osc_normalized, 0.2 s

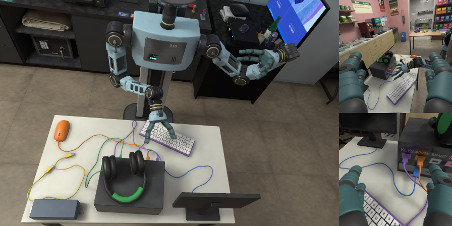R 487 12 134, 86 20 -46, 23 -97 0, 112, tips 18 -66 131, 19 66 131, -19 68 131, -19 -67 131. L 295 344 483, 40 -92 -7, -91 -39 -14, 112, tips 19 66 131, 19 -66 131, -19 -66 131, -19 66 131. Base. Camera 982 -114 1084, -56 15 -82, 2 99 17

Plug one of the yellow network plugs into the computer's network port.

[-0.078, 0.028, 0.006, -0.059, 0.141, 0.243, -1.00, 0.000, 0.000, 0.000, 0.000, 0.000, 0.000, 0.000, 0.000, 0.000, 0.000, 0.000, 0.000, 0.000, 0.000, 0.000, 0.000, 0.000, 0.000, -1.00, 0.000, 0.000, 0.000, 0.000, 0.000, 0.000, 0.000, 0.000, 0.000, 0.000, 0.000, 0.000, 0.000, 0.000, 0.000]
